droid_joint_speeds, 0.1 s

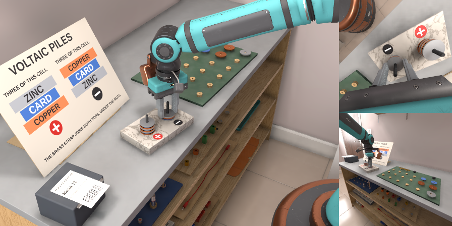R joints -37 5 108 0 67 45, 564 372 50, 0 0 -100, 14 99 0, 40. Camera -182 1039 775, 60 -54 -59, -67 -75 1

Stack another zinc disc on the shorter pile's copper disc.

[0.00, 0.00, 0.00, 0.00, 0.00, 0.00, 0.48]
